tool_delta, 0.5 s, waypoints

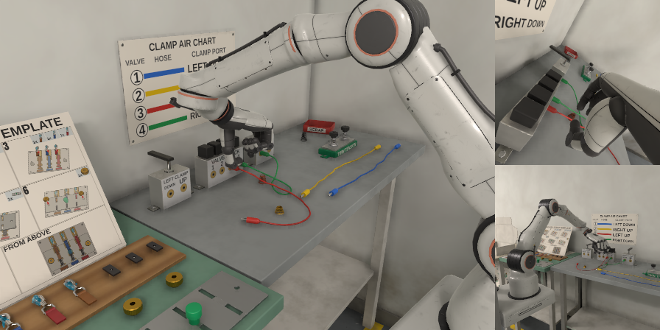R -2 404 1023, 12 98 17, 66 -21 72, 14, tips 25 42 155, 25 91 156, 9 63 102, -14 57 93, -30 55 84. Base. Camera 479, 0 38 93, 100 0 0

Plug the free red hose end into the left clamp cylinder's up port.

R367425461519502462498t499501500i500500500m500499503r500500501l500500500 B500500500
